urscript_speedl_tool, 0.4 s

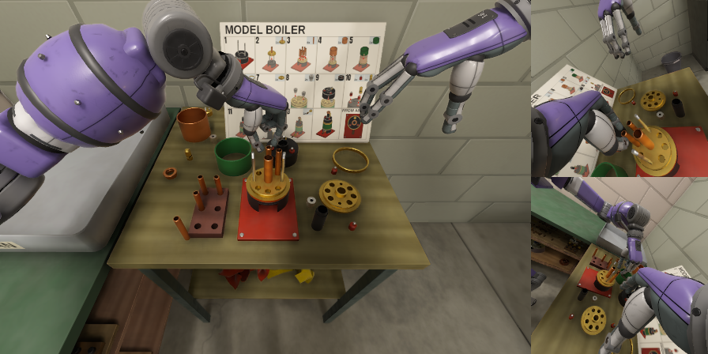R 216 188 286, 0 100 0, -97 0 26, 96, tips 15 -12 123, 21 106 124, 4 106 125, -13 107 122. L 4 270 331, 4 100 2, -86 4 -50, 7, tips 15 -31 124, 15 -63 126, 7 -44 71, -10 -40 65. Base. Head 0 48. Camera 412, 0 74 67, 100 0 0

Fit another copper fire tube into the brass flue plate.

speedl(in_tool([0.000, 0.000, 0.000, 0.00, 0.00, 0.00]), a=5) # right
rq_move(0) # right
set_thumb([0.000, 0.000, 0.000]) # right
set_index([0.000, 0.000, 0.000]) # right
set_middle([0.000, 0.000, 0.000]) # right
set_ring([0.000, 0.000, 0.000]) # right
speedl(in_tool([-0.038, 0.132, -0.019, -0.04, 0.00, 0.14]), a=5) # left
rq_move(226) # left
set_thumb([0.000, 0.007, 0.000]) # left
set_index([0.000, -0.006, -0.002]) # left
set_middle([0.000, 0.000, 0.006]) # left
set_ring([0.000, 0.000, 0.004]) # left
set_base([0.000, 0.000, 0.000])
set_head([0.00, 0.00])
